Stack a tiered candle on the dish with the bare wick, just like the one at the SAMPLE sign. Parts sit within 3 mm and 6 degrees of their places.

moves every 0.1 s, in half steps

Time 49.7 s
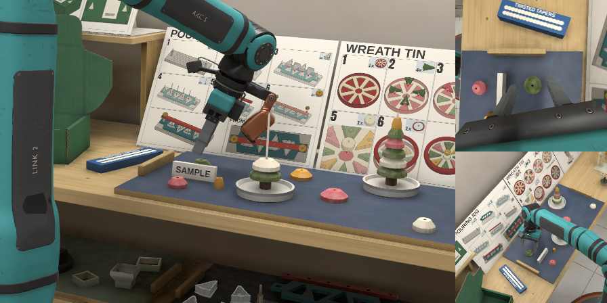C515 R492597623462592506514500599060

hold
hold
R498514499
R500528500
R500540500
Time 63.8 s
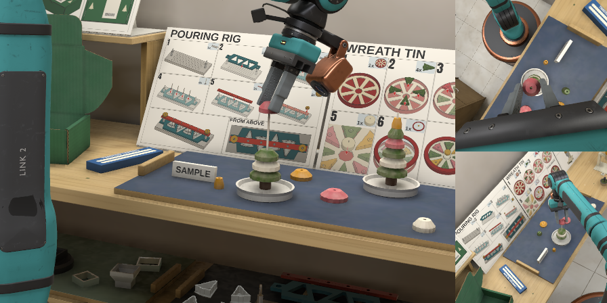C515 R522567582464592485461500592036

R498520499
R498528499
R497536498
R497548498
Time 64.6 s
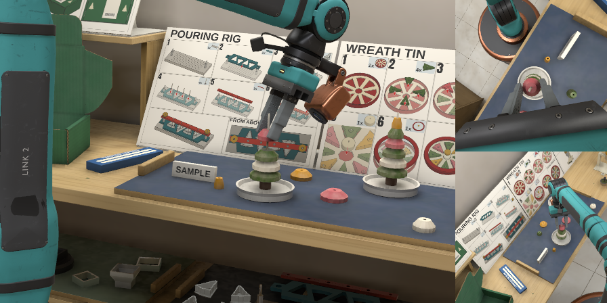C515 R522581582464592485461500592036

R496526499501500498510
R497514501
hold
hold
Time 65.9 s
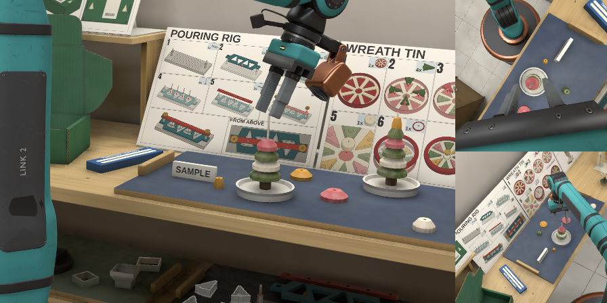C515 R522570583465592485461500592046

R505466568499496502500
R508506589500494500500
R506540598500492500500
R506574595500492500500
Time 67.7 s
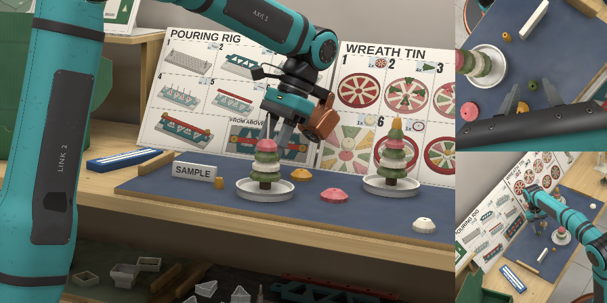C515 R525597613466592482452500588046

R500512500
R500526500
R500538500
R498540499
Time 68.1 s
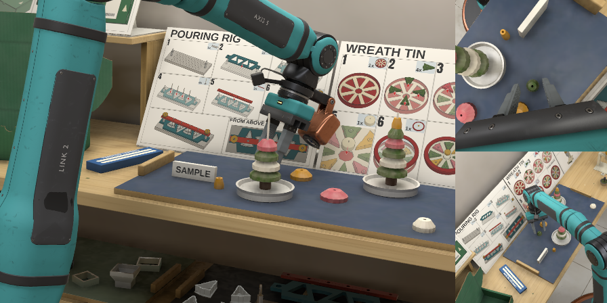C515 R525601613466592481452500588046

R498532499
R498522499
R497512501
hold
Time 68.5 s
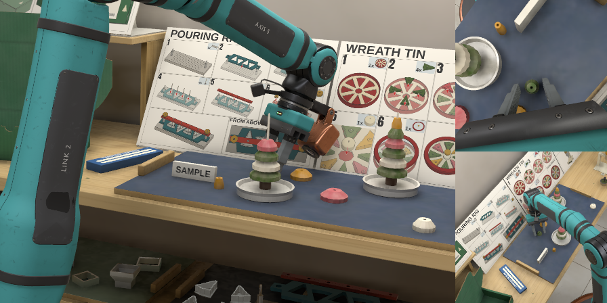C515 R525606613466592481452500588046

hold
R498498499500500500478
hold
hold
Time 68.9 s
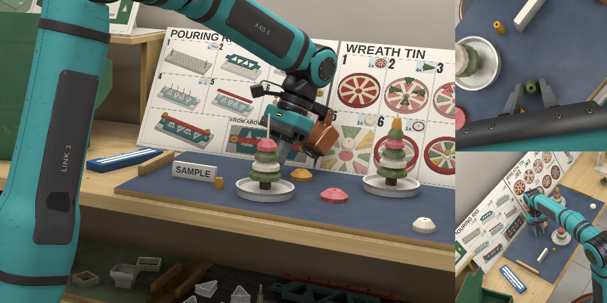C515 R525606614466592481452500588034

hold
hold
R498498499500500500494
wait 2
R498476499
R497454498498498499500
R496418495498490499500
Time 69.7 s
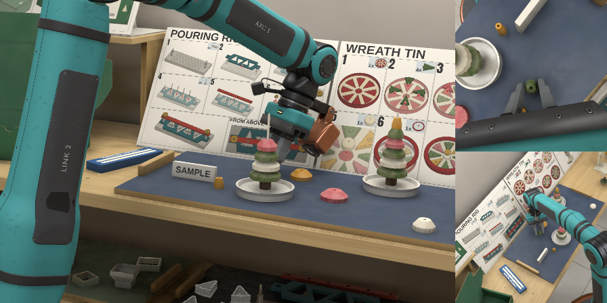C515 R525604613466592481452500588029

R496394492500482500500
R496382485500470500500
R495382475500460500500
R494386462500454500500
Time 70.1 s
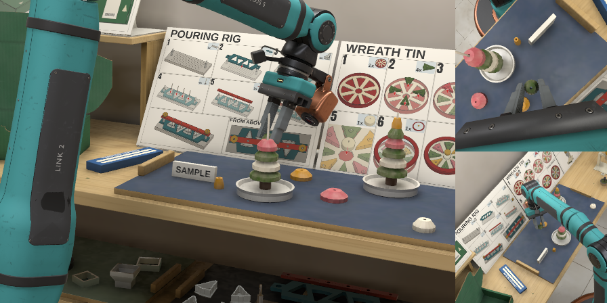C515 R525587612469592477440500580029

R493390452500452500500
R494400438500450500500
R491410427498450499500
R490426411497450501500
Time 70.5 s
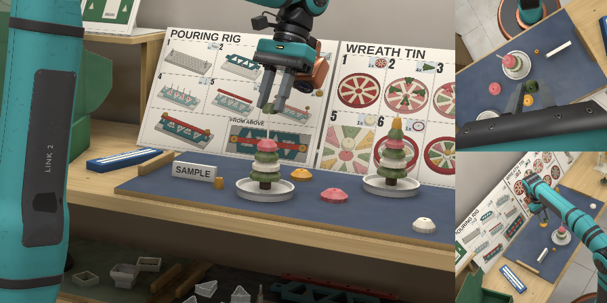C515 R524571603477592470421500561029

R489442401497452501500
R489468401497460501500
R491490410500472500500
R492504432500482500500
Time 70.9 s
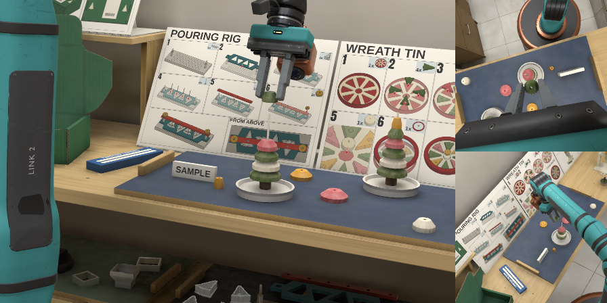C515 R523564588484592464409500541029

R493512452
R496508473
hold
hold
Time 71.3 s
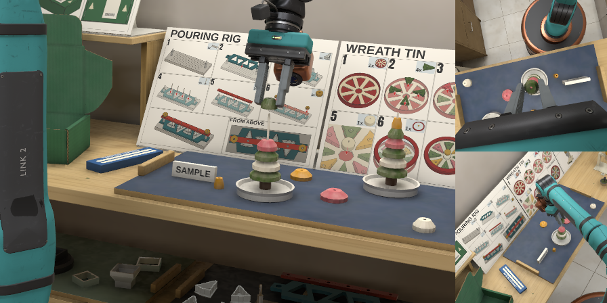C515 R523566582485592464407500537029

hold
R498504499
R498508499
R498512499
R498514499
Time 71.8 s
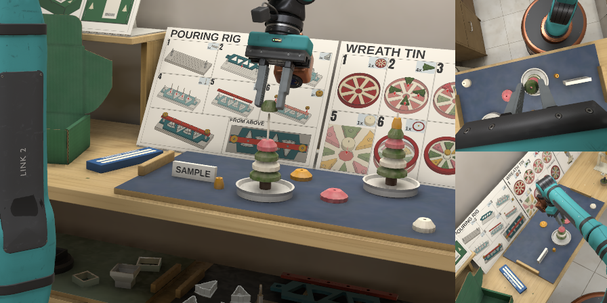C515 R523567582485592464407500537029

R497516498
R497522498
R497530498
R498538499
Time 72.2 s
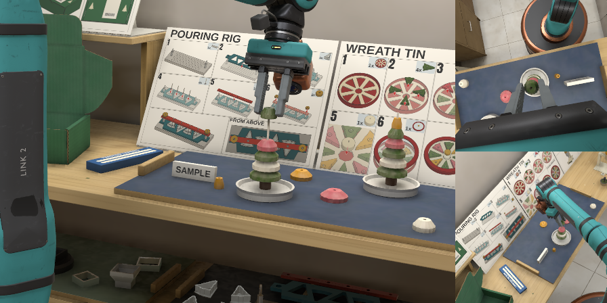C515 R523570582485592464407500537029

R498544499
R498544499
R498538499
R498528499501500498510
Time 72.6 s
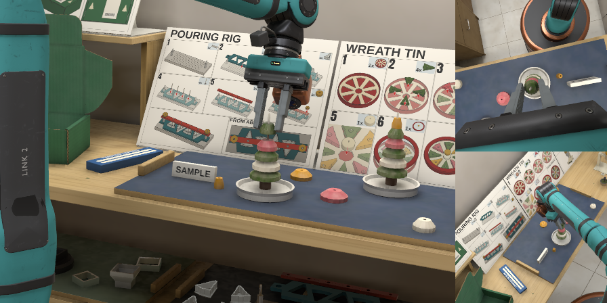C515 R523578582485592464407500537029

R498516499
hold
R498500499
hold
hold
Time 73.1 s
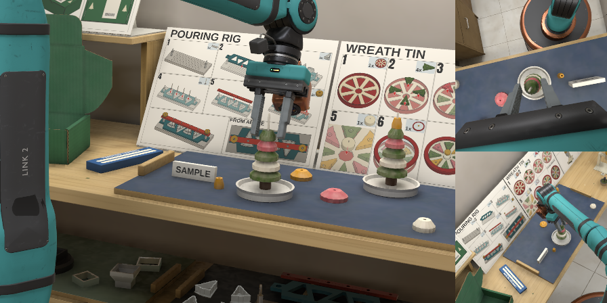C515 R523580582486592464407500537039

R498480499
R498458499
R494428501
R489410502
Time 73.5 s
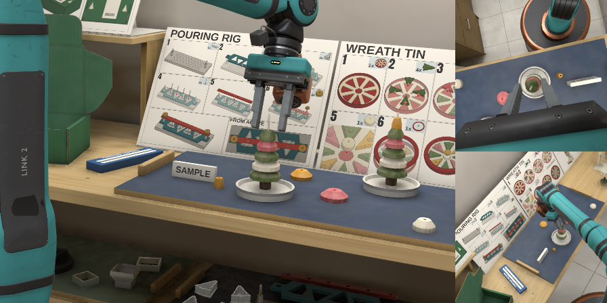C515 R523575582486592464407500537039

R479410505
R468426508500500500497
R453458512500498500500
R441494516500496500500
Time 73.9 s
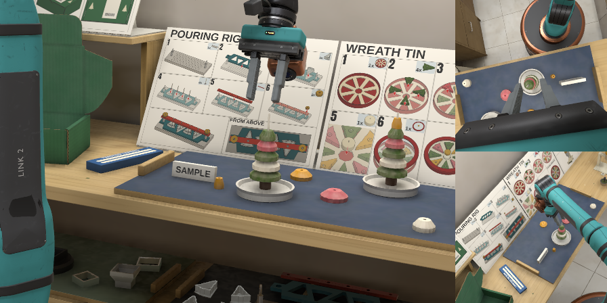C515 R520564583486592464407500537036

R431536521499490502500
R426570525499486502500
R427594523500482500500
R436602520500484500500
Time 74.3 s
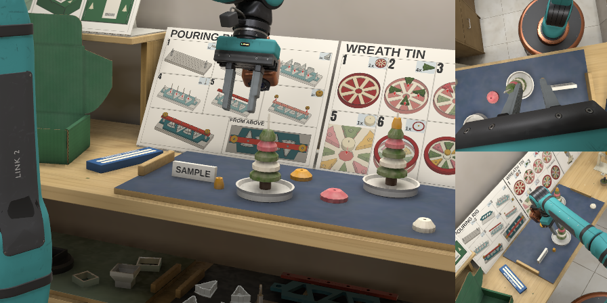C515 R508572587488592463405500531036

R453602512500488500500
R471598507500492500500
R486590503
R493580500
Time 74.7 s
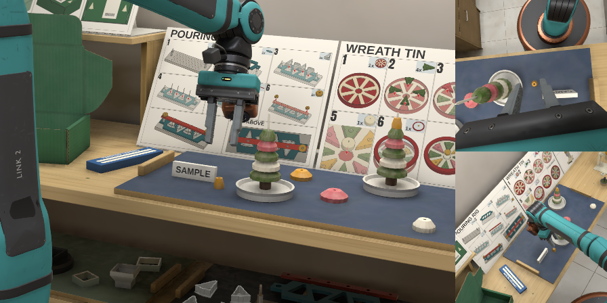C515 R502588589491592461403501525036

R496562499
R498544499
R498524499
hold
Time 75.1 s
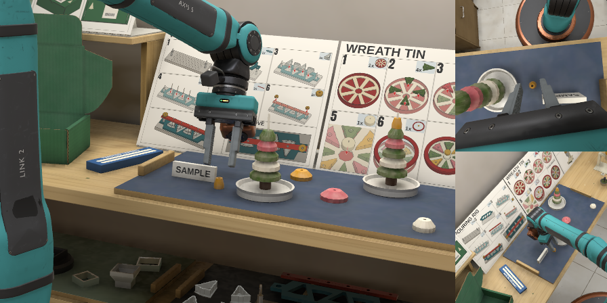C515 R502596589491592462403500525036

hold
hold
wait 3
R501500498
hold
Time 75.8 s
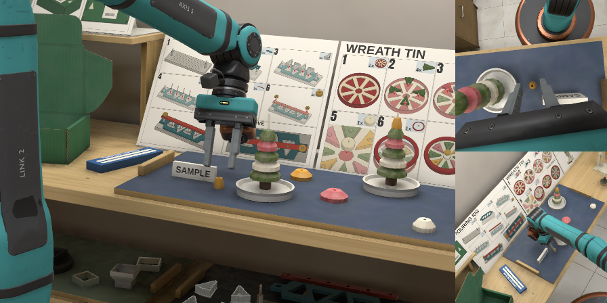C515 R502597589491592462403500525036

hold
hold
hold
R498512499
R498526499
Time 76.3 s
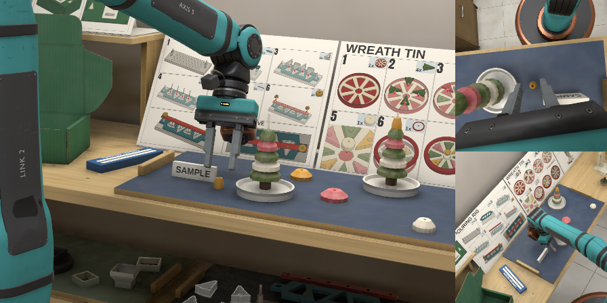C515 R502598589491592462403500525036

R498538499
R498538499
R500532500
R498524499
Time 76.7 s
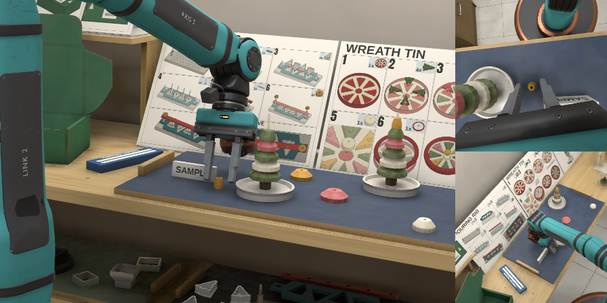C515 R502604589491592462403500525036

R498514499
hold
hold
R498498499502500501478
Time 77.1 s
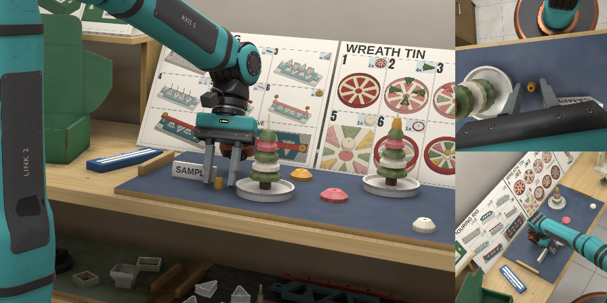C515 R502606589491592462403500525036

hold
hold
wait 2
R500498500501500498495
hold
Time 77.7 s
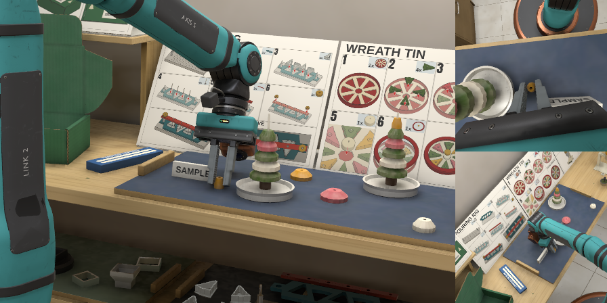C515 R502606589490592462403500525018

hold
hold
R498480499
R498456499
R498424499
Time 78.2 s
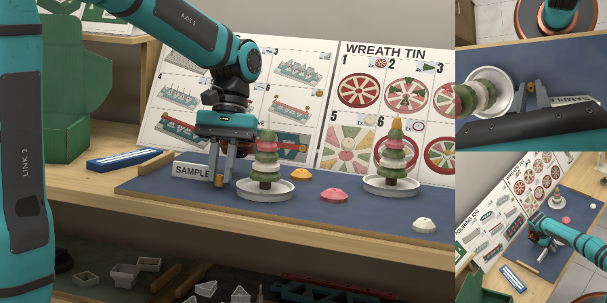C515 R502604589491592463403500525018

R499398497
R503378495
R512368493497498501500
R528368487497496501500
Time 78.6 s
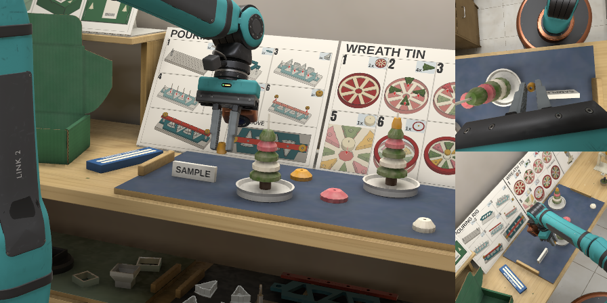C515 R503586589491592463403500525018

R543374483497494501500
R562388476499492502500
R575406471500492500500
R579438469
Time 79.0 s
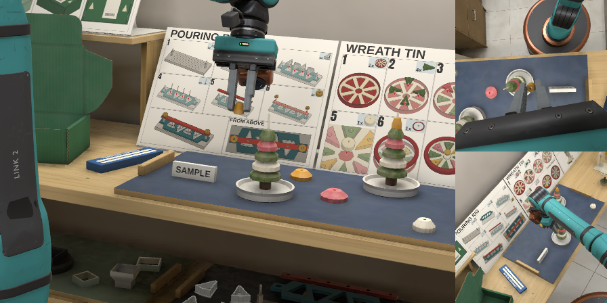C515 R509570586492592462402500521018

R575470471498496499500
R557496476
R539508485
R521508490
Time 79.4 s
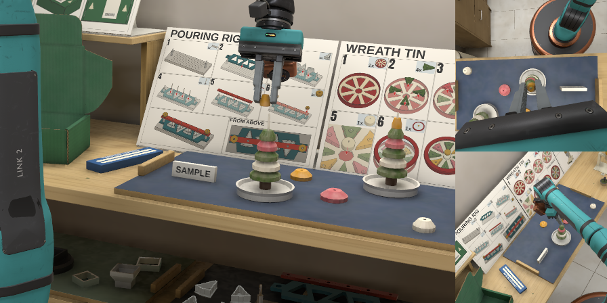C515 R522565582492592462402500519018

hold
hold
hold
hold
R498504499
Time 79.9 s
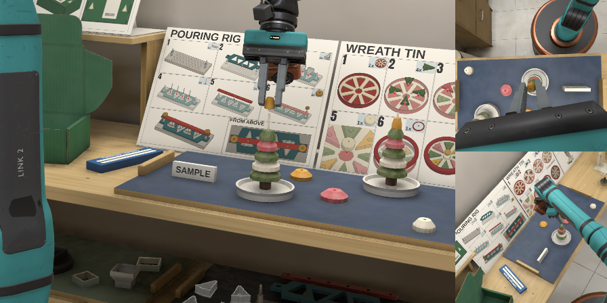C515 R523566582493592462402500519018

R498508499
R498512499
R498514499
R497518498
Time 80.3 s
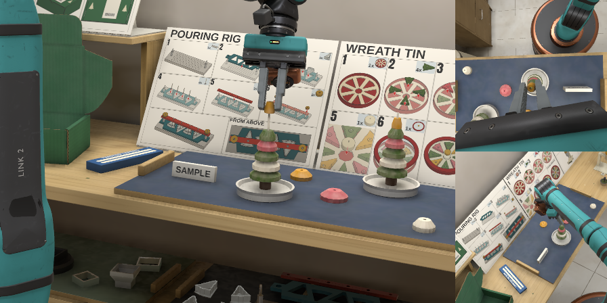C515 R523568582493592462402500519018

R497520498
R497526498
R498532499
R498532499
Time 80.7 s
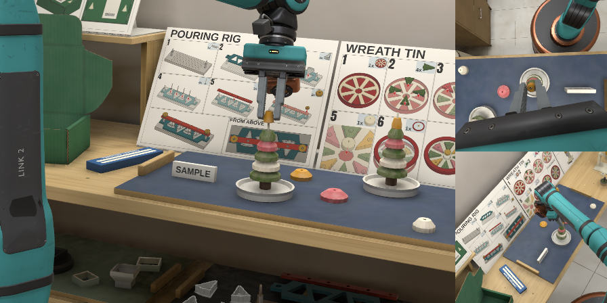C515 R523572581493592461402500519018

R498526499500500500510
R498514499
hold
hold
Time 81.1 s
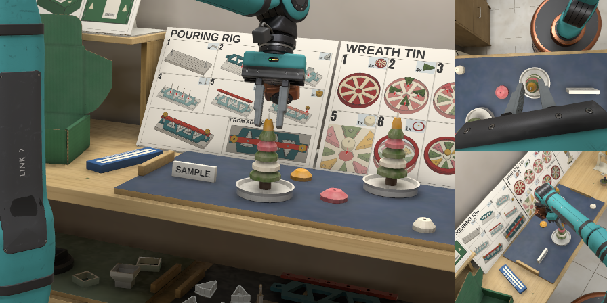C515 R523575582493592461402500519028

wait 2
R498482499
R498462499501498498514
R497434498
R496414495503500499540
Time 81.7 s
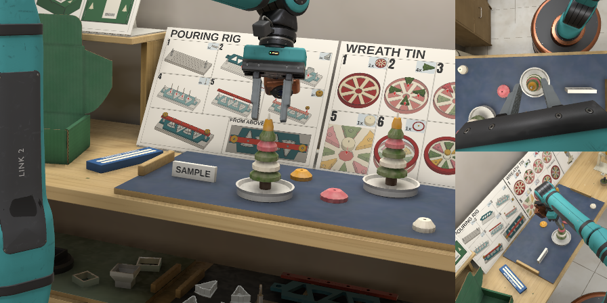C515 R523573582493592462402500519040

R491404482511500498540
R485408466519500496537
R474420442529500496500
R467434427533500493500
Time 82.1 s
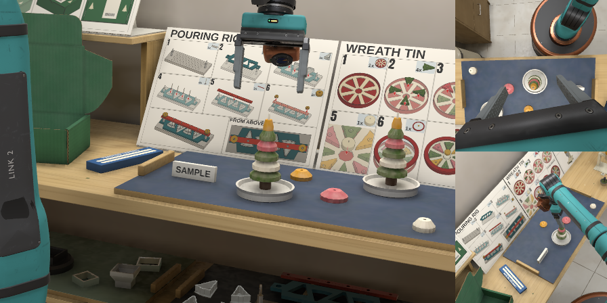C515 R521557577494595470402500518100

R466456422531500494500
R469476428525500495500
R475490444517500497500
R483500460
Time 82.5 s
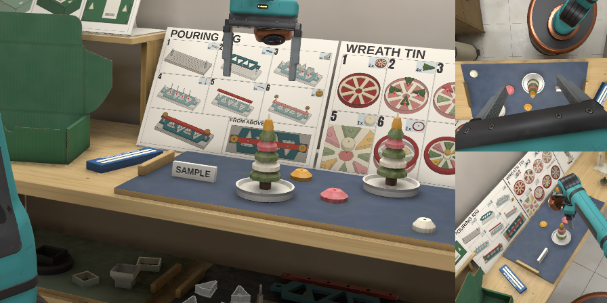C515 R517552567497599484402500518100

R490500476
hold
hold
hold
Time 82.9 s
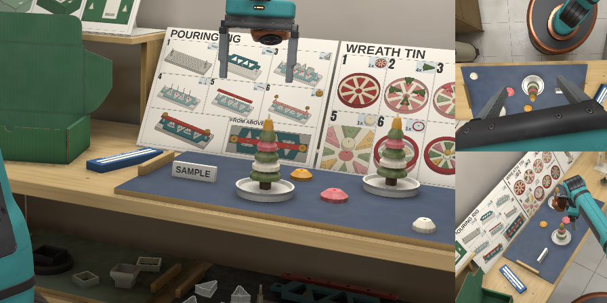C515 R515552563497599486402500519100

hold
hold
hold
hold
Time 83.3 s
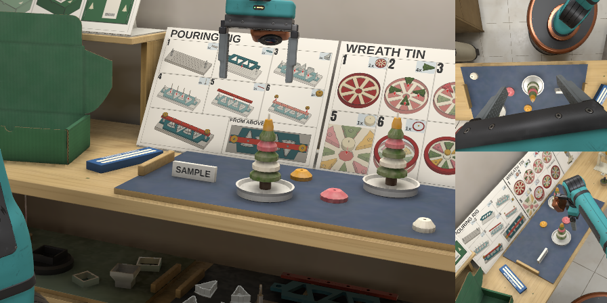C515 R515552563497599486402500519100

hold
hold
hold
hold
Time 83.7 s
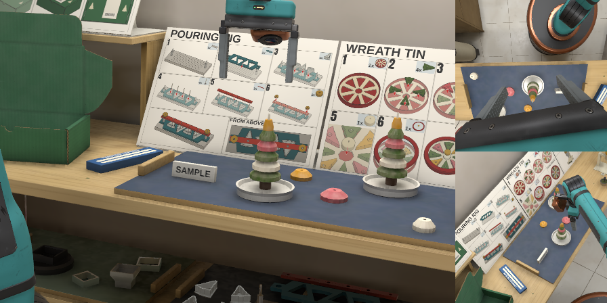C515 R515552563497599486402500519100

done
